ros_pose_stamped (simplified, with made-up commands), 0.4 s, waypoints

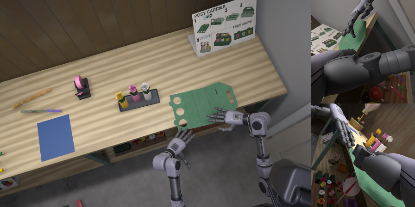R 527 -67 811, 18 33 -93, 39 84 37, 45, tips 64 89 68, 30 143 97, 5 154 101, -16 106 121, -45 124 83. L 457 188 783, 18 -19 -97, -57 78 -26, 96, tips 118 1 52, 30 -144 97, 5 -151 106, -20 -145 97, -45 -123 84. Base. Camera 244 283 2144, 35 -1 -94, -22 -97 -8
right_pose: {position: {x: 0.5274, y: -0.0670, z: 0.8106}, orientation: {x: 0.215, y: 0.958, z: 0.183, w: 0.051}}
right_gripper: {position: 0.0447}
right_thumb: {thumb_x: 0.0643, thumb_y: 0.0891, thumb_z: 0.0680}
right_index: {index_x: 0.0303, index_y: 0.1433, index_z: 0.0970}
right_middle: {middle_x: 0.0050, middle_y: 0.1542, middle_z: 0.1014}
right_ring: {ring_x: -0.0161, ring_y: 0.1064, ring_z: 0.1214}
right_little: {little_x: -0.0447, little_y: 0.1238, little_z: 0.0834}
left_pose: {position: {x: 0.4569, y: 0.1885, z: 0.7833}, orientation: {x: -0.307, y: 0.943, z: -0.118, w: 0.054}}
left_gripper: {position: 0.0960}
left_thumb: {thumb_x: 0.1184, thumb_y: 0.0011, thumb_z: 0.0524}
left_index: {index_x: 0.0304, index_y: -0.1439, index_z: 0.0966}
left_middle: {middle_x: 0.0050, middle_y: -0.1506, middle_z: 0.1057}
left_ring: {ring_x: -0.0201, ring_y: -0.1451, ring_z: 0.0971}
left_little: {little_x: -0.0445, little_y: -0.1231, little_z: 0.0838}
base: {forward: 0.0000, left: 0.0000, turn_left: 0.000}

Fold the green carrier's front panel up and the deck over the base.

right_pose: {position: {x: 0.5765, y: -0.0445, z: 0.8060}, orientation: {x: 0.199, y: 0.961, z: 0.186, w: 0.041}}
right_gripper: {position: 0.0454}
right_thumb: {thumb_x: 0.0637, thumb_y: 0.0884, thumb_z: 0.0685}
right_index: {index_x: 0.0303, index_y: 0.1440, index_z: 0.0962}
right_middle: {middle_x: 0.0050, middle_y: 0.1568, middle_z: 0.0987}
right_ring: {ring_x: -0.0158, ring_y: 0.1059, ring_z: 0.1215}
right_little: {little_x: -0.0452, little_y: 0.1248, little_z: 0.0821}
left_pose: {position: {x: 0.4495, y: 0.2296, z: 0.7667}, orientation: {x: -0.347, y: 0.918, z: -0.163, w: 0.100}}
left_thumb: {thumb_x: 0.1186, thumb_y: 0.0018, thumb_z: 0.0527}
left_index: {index_x: 0.0302, index_y: -0.1439, index_z: 0.0967}
left_middle: {middle_x: 0.0050, middle_y: -0.1531, middle_z: 0.1015}
left_ring: {ring_x: -0.0197, ring_y: -0.1450, ring_z: 0.0972}
left_little: {little_x: -0.0441, little_y: -0.1232, little_z: 0.0838}
base: {forward: 0.0001, left: 0.0002, turn_left: 0.000}
